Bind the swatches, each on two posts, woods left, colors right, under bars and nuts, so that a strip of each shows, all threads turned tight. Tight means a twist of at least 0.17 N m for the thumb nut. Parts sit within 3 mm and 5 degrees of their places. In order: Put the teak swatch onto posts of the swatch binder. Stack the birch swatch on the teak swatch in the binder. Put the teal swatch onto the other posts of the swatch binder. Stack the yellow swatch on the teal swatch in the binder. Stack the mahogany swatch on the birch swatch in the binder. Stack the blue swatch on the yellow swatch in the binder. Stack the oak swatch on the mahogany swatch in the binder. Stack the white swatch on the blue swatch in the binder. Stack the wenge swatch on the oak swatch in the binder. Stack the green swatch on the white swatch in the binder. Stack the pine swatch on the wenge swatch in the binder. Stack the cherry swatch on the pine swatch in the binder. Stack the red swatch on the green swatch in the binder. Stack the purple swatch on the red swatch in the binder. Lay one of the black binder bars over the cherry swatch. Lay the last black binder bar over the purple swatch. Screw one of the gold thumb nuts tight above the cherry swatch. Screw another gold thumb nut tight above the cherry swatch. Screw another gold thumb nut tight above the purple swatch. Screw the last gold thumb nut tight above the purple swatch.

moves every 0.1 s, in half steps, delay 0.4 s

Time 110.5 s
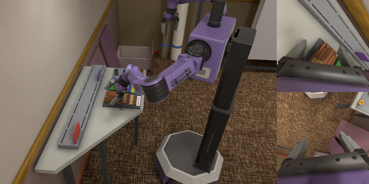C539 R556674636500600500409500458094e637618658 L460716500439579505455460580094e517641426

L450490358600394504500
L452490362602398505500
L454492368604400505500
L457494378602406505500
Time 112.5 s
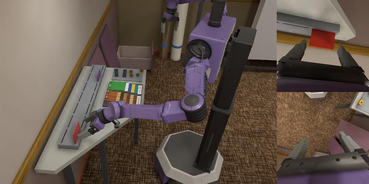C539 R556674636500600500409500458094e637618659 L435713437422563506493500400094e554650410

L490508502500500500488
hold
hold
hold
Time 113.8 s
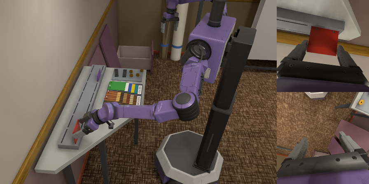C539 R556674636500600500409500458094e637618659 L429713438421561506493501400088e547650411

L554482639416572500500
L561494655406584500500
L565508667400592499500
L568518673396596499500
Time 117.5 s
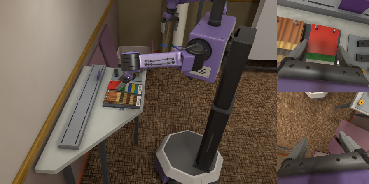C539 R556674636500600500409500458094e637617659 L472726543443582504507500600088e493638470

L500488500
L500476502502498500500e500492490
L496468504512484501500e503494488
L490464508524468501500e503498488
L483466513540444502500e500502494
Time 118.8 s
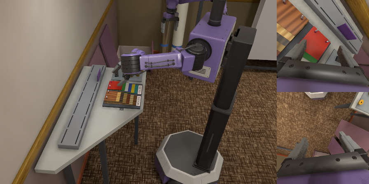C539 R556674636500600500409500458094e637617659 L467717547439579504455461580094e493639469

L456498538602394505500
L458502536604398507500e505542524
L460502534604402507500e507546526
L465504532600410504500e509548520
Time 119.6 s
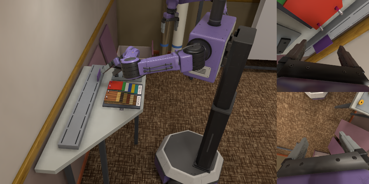C539 R556675636500600500409500458094e637617659 L452715560428569505448450431094e494652477

hold
hold
hold
hold
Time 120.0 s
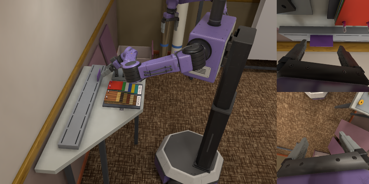C539 R556674636500600500409500458094e637617659 L447716564424565505486491401094e495658480

L490510502
L478520503
L466530504
L462532504
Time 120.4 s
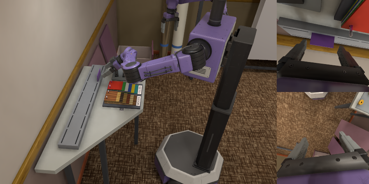C539 R556674636500600500409500458094e637617659 L447716565423564505493500400094e496659481

L466528504
L474522503
L484512501
L492506500500502502488
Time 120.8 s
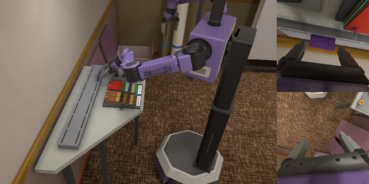C539 R556674636500600500409500458094e637617659 L443719565423564505493500400094e496660482

L496502500
L498502500500500500500
hold
L498500500500500500492
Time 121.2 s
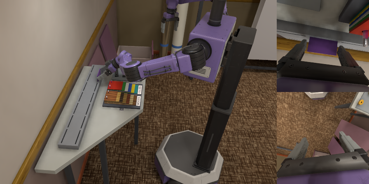C539 R556674636500600500409500458094e637617659 L439723565423564505493500400090e496660485

L498488500
L498472500e498496490
L498446500
L500428498496504500500
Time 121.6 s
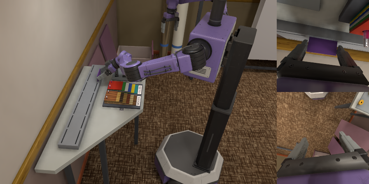C539 R556674636500600500409500458094e637617659 L438723566423564505493500400088e496660485

L506422494476520501500
L513430489450540500500
L523446481424564501500e489454473
L531460475404582502500
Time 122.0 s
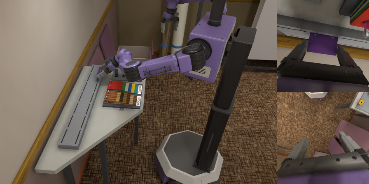C539 R556674636500600500409500458094e637617659 L438719565423564506493500400088e496660484

L539476470394592499500
L546488464392598499500e495456468
L550502460392600497500
L554512458394602497500
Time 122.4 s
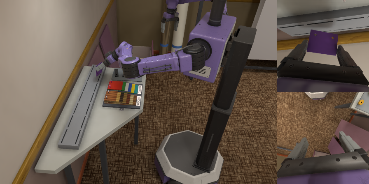C539 R556675636500600500409500458094e637617659 L441707564424565506468472409088e494652480

L556524456394604497500e499466468
Re500504500 L558530457396606497500e499474470
L556536456398608497500e503484472
L554536458400610496500e503480476
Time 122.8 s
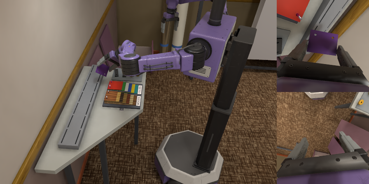C539 R556674636500600500409500458094e637616659 L448705558429570506432433471088e493645474

L552544460402610494500e501480482
L546544464406610494500e501484488
L539540472418602494500e500490492
L531534477430588495500
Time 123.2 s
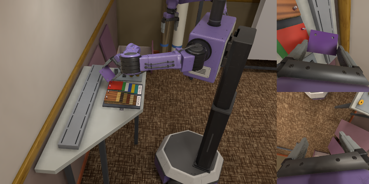C539 R556674636500600500409500458094e637617659 L458709551434575506439442554088e493640469

L521522487456560496500
hold
hold
L500500500498502500500
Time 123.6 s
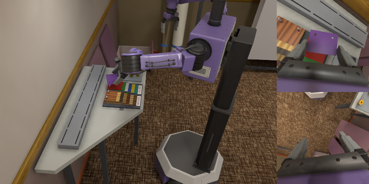C539 R556674636500600500409500458094e637617659 L465716545440580505488485598088e494637467

hold
L500500500
hold
L500502500
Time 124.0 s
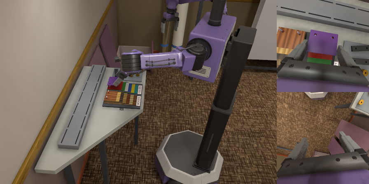C539 R556674636500600500409500458094e637617659 L467718544442582505507499600088e494636466

L500506498
L500510498
L500516500
L500522500
L500528500
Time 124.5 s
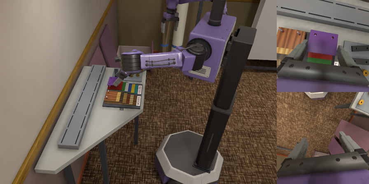C539 R556674636500600500409500458094e637617659 L467719544442582504507500600088e494636467

L500530500
L500524500
L500514500
hold
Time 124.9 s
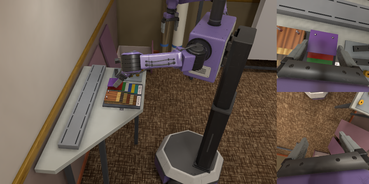C539 R556674636500600500409500458094e637617659 L467721544442582504507500600088e493637467

hold
hold
hold
hold
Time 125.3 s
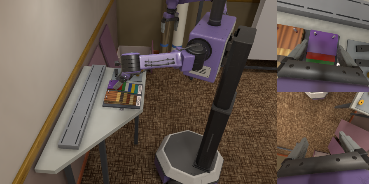C539 R556674636500600500409500458094e637617659 L467725544442582504507500600088e493639469

hold
hold
L500500500500500500510
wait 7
L500494500
L500482500e500494492
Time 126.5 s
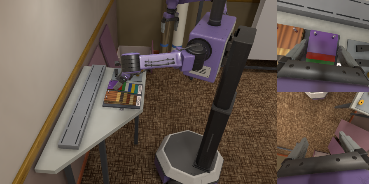C539 R556674636500600500409500458094e637617659 L467725544442582504507500600094e493639469

L500472508504492496500e500490496
L497468522511480488500e498490504
L496472542523462479460e497496524
L495484564533440469460e494500546
L496496584542418462463e493508570
L495504602544398456500e498516592
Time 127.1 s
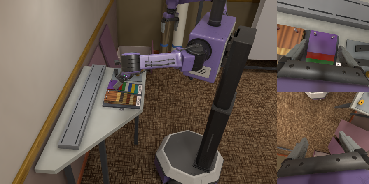C539 R556675636500600500409500458094e637617659 L467723544443582504507499600094e493638468

L495514612542384452500e501526608
L497520618538374452500e510532625
L497530616530372453500e522542633
L497530614522376459500e538544634
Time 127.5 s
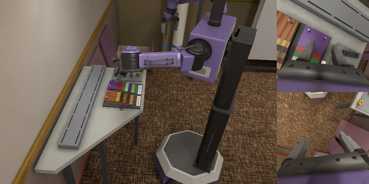C539 R556674636500600500409500458094e637617659 L466720553454589503475484596054e492638474

L497532600514388465500e550546632
L496532582507406470500
L497524558503432480500
L499514532503462488500
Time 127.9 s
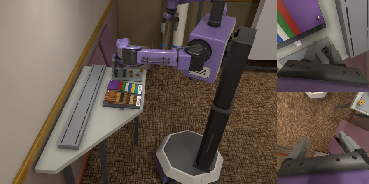C539 R556675636500600500409500458094e637618659 L465723572479598500416482551040e494643494

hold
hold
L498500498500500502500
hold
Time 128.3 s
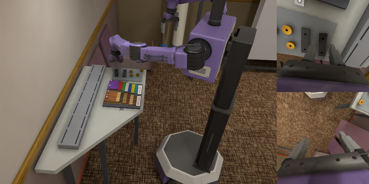C539 R556675636500600500409500458094e637617659 L464728587499600500400499495040e502650516

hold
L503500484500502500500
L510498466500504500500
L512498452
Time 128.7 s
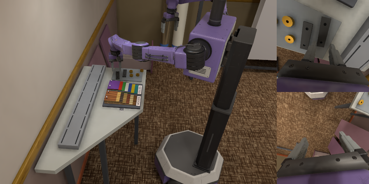C539 R556674636500600500409500458094e637617659 L464729589501600500401501488040e504651519

L516498451500504500500
L512500464
L507498482
hold
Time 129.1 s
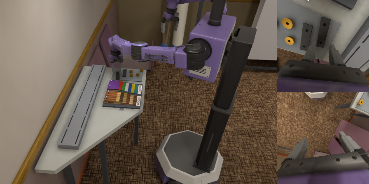C539 R556675636500600500409499458094e637617659 L465729587500600500401500489040e502650515

hold
hold
hold
L500512498
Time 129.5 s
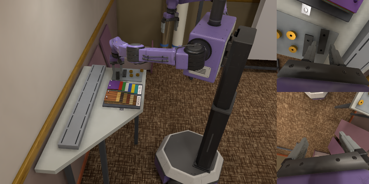C539 R556674636500600500409500458094e637617659 L467728580500600500400500491040e498648507

L500524498
L500532500
L500532500
L500522500
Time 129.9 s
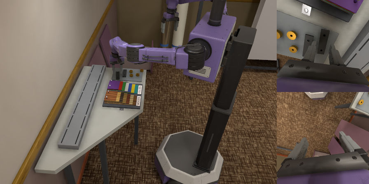C539 R556674636500600500409500458094e637617659 L467728580500600500400500491040e498647507

L500514498
L500506500
hold
hold
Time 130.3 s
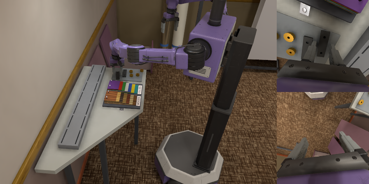C539 R556674636500600500409500458094e637617659 L467732580500600500400500491040e499650508

L500500500500500500479
hold
hold
hold
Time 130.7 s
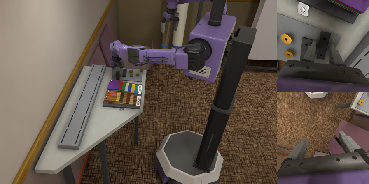C539 R556674636500600500409500458094e637617659 L467734580500600500400500491040e499651508

hold
L500498500500500500492
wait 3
L500488500e498500490
L500474496
L501458476
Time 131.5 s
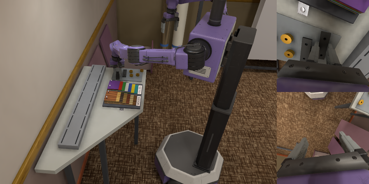C539 R556674636500600500409500458094e637617659 L467734580500600500400500491025e499651508

L500450450500500502500
L500444416500502502500
L497442386e468456376
L490444359500506500500e477462355
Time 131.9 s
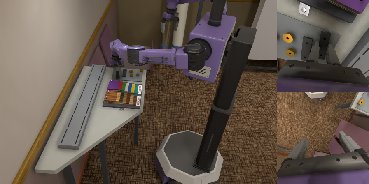C539 R556675636500600500409500458094e637617659 L467732580500600500400500491025e499650507

L483450341498508498500e491466343
L476460331498510498500e507474340
L470472326498512498500e519482351
L465488334498514498500e530494363
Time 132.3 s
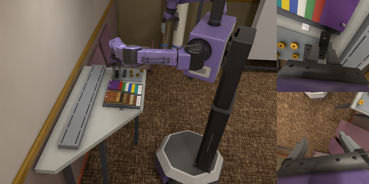C539 R556675636500600500409500458094e637617659 L467723566498600500400498492025e493643493

L463502348498516498500
L466516376498514498500
L470524405498514498500
L481522443
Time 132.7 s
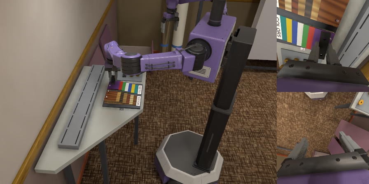C539 R556674636500600500409500458094e637617659 L464716542499600501400499496025e494638467

L489512471
hold
hold
hold
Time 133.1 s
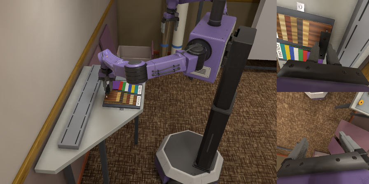C539 R556674636500600500409500458094e637617659 L458719518500600500400500506025e499639451

hold
L502504502
L502508504
L502512504
L500514502
L500514500
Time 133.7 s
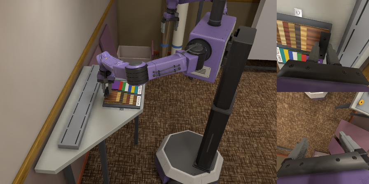C539 R556674636500600500409500458094e637617659 L457719516500600500400500507025e500639449

L500514500
L500512500
L500512500
L500512500
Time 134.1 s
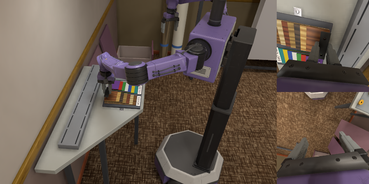C539 R556674636500600500409500458094e637617659 L457721517500600500400500507025e499639450

L500514500
L500514500
L500512500
L500508500
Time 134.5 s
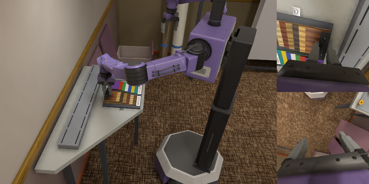C539 R556674636500600500409500458094e637617659 L457723517500600500400500507025e499640450

hold
hold
hold
L500500498500500500510
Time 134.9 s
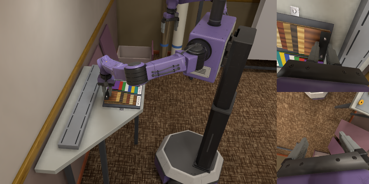C539 R556674636500600500409500458094e637617659 L457726517500600500400500507025e499641451

L500500498500500500509
hold
hold
L500492500
